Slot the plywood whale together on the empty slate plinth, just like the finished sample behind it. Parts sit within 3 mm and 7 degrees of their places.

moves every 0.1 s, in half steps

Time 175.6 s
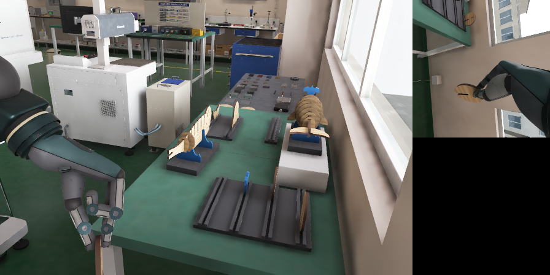C523 R467566342516586452595499531000t515538625i516555626m507545564e354483376

B500500585
B500500587
R500498502 B500500588
B500500587
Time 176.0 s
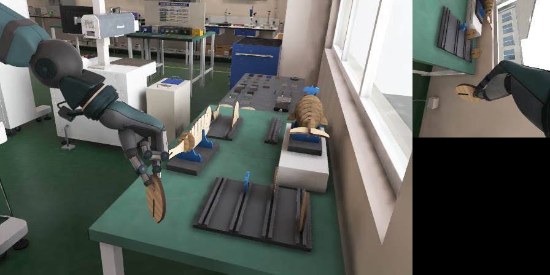C523 R478566382527586457585499553000t515538625i516555626m507545564e360483387

B500500585
B500500582
B500500579
B500500574
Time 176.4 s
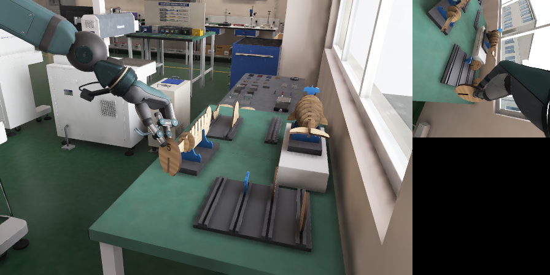C523 R479566421537586465570499571000t515538625i516555626m507545564e362483399

B500500569
R500500498 B500500563
B500500556
B500500549
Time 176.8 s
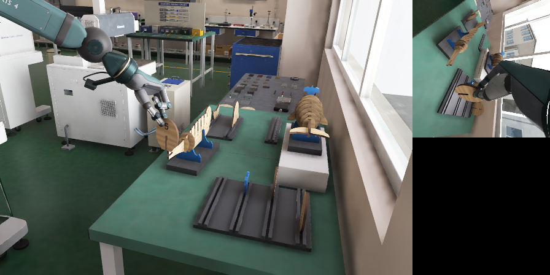C523 R473566450542586472556500583000t515538625i516555626m507545564e363483408

B500500541
B500500533
R498500498 B500500523
B500500514
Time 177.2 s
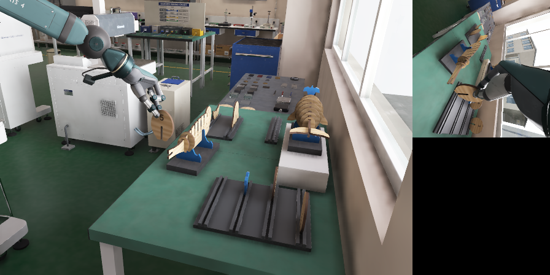C523 R469566463544586475549500587000t515538625i516555626m507545564e362483413

R500498496
hold
hold
hold
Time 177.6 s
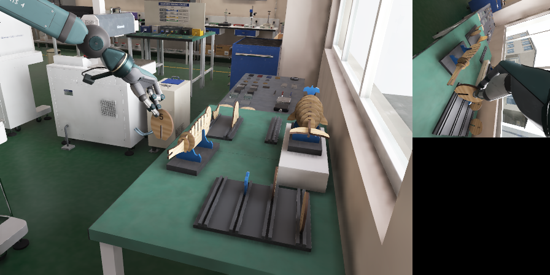C523 R468566464545586476549500587000t515538625i516555626m507545564e362483413

R508500517502498498500
R520500538502496498500
R534500564502494498500
R540500583504492496500
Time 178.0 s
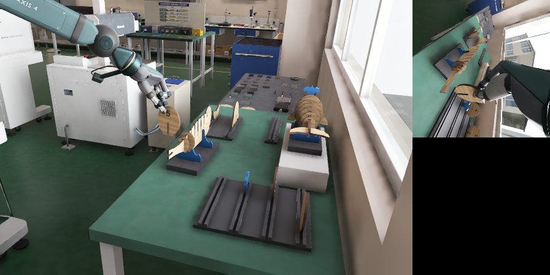C523 R473566473546586478546498589000t515538625i516555626m507545564e366486416

R540500595507492495500
R540500601507492495500
R535500604507492495500
R533502604507492495500
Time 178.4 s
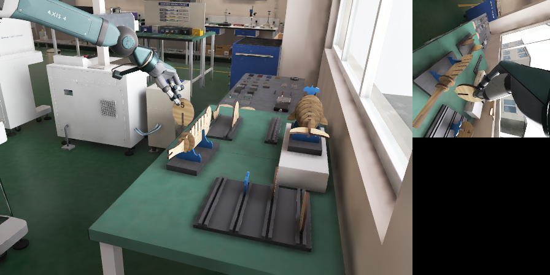C523 R482566493550585484541493591000t515538625i516555626m507545564e374496426

R528512599507492495500
R523522591507492495500
R514536558
R503542524t502509497
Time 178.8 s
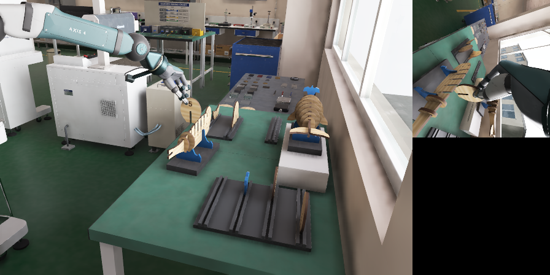C523 R486571508552585488538490592000t515538625i516555626m507545564e381509435

R500530504
R498512500
hold
R498500500
hold
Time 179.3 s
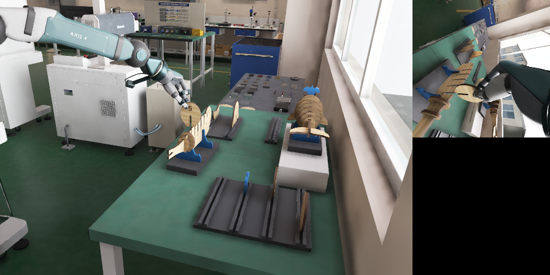C523 R486574508552585489537489592000t515538625i516555626m507545564e381510436

hold
hold
R500500500494498501500
R502504500490496503500
R502520502492496503500
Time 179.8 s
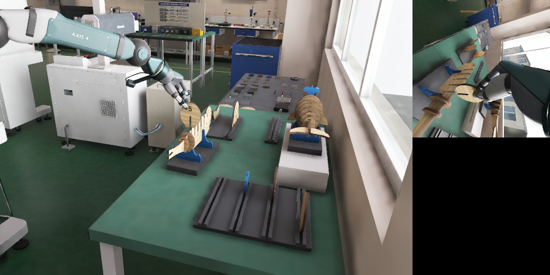C523 R486575508551585486535493593000t515538625i516555626m507545564e382512436

R500534500
R498546500
R500546500
R500544500
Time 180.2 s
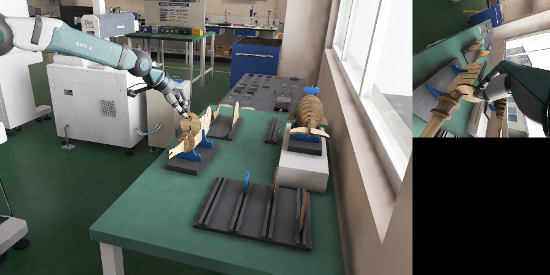C523 R486584508551585486535494593000t515538625i516555626m507545564e383515437

R500536500
R498520500
R500508500
hold
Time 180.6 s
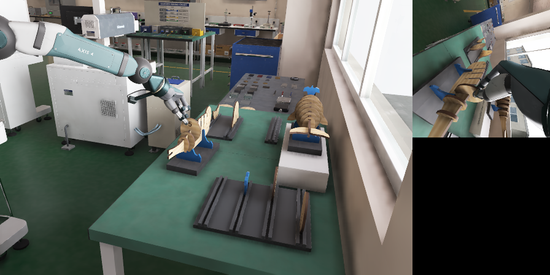C523 R486588508551585486535494593000t515538625i516555626m507545564e384517438

hold
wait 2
R500504500
R500516498
R500528498
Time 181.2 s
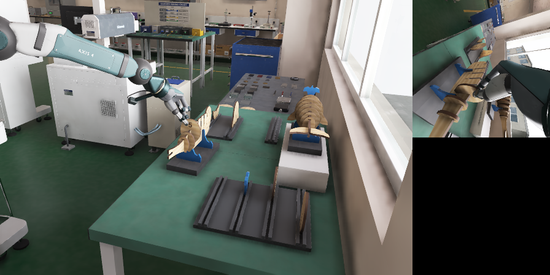C523 R486589508551585486535494593000t515538625i516555626m507545564e384518438

R500534498
R500532500
R500520500
R498510500
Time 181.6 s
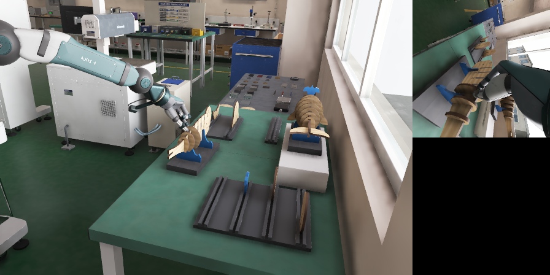C523 R487595508551585486535494593000t515538625i516555626m507545564e385520439

hold
hold
hold
Rt501507498i501493498
Rt500502499i500498499
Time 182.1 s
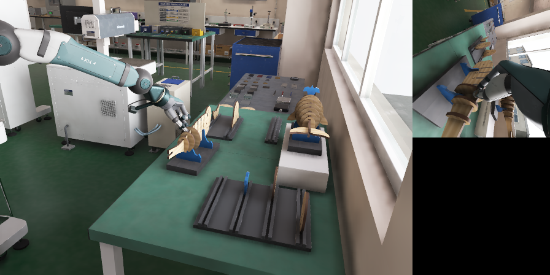C523 R486596508551585486535494593000t515538625i516555626m507545564e385520439

Rt500499500i500501500
Rt500497500i500503500
Rt500495500i499505500
Rt500492499i499508499m500501503
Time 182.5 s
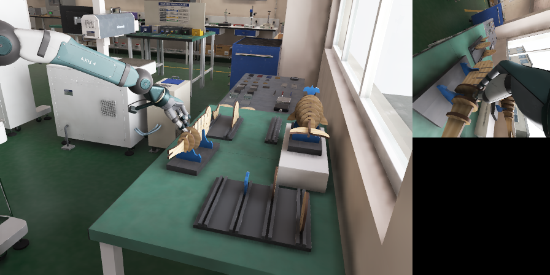C523 R486596508551585486535494593001t515536625i516557626m507545564e385520439

Rt500496499i499505499m500501504
Rt500499499i500502499m500499506
R500498500t500501500m499499504
R492486501t500501500i500499500
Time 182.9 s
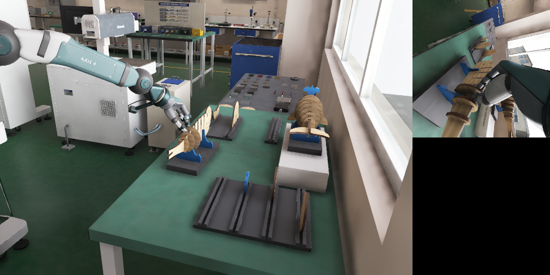C523 R486596508551585486535494593006t515532624i516562625m506544570e385520439

R484468502t500499500i500501500m500500502
R481442504500498500500m500500502
R488426503m500500502
R494430501m500500502
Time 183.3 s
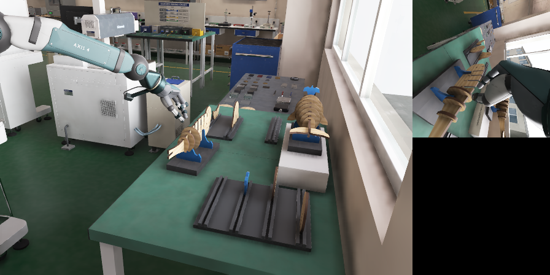C523 R483584509551585487534494594008t515531624i516563625m506544572e382514437

R498448500
R498472500m500500502
hold
R500498500
